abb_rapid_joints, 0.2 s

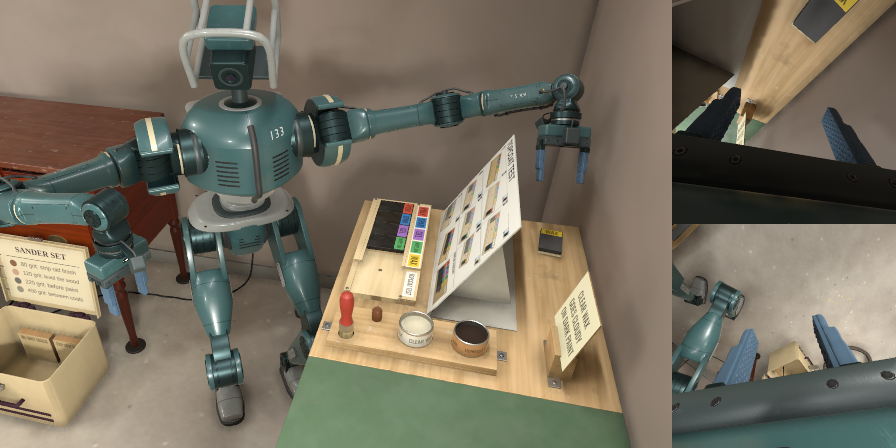R joints 88 73 -74 120 -83 103 9, 369 -321 113, -1 -1 -100, 62 -79 0, 60. L joints 126 83 -100 48 -78 98 -50, 395 679 207, 44 -23 -87, 32 94 -8, 89. Torso joints 277. Base. Camera 1275 -233 845, -77 30 -56, 36 93 1
T_ROB_R: MoveAbsJ [87.7,73.4,-73.5,119.9,-83.5,103.2,9.2], vmax, fine, tool0;
T_ROB_R: g_MoveTo 60.4;
T_ROB_L: MoveAbsJ [126.2,83.5,-100.0,47.9,-77.9,97.6,-49.5], vmax, fine, tool0;
T_ROB_L: g_MoveTo 89.0;
Set_torso [276.7];
Set_base [0.0,0.0,0.0];

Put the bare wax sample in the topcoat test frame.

T_ROB_L: MoveAbsJ [119.2,87.8,-102.0,50.0,-73.0,90.7,-55.6], vmax, fine, tool0;
Set_base [0.0,-0.1,0.0];
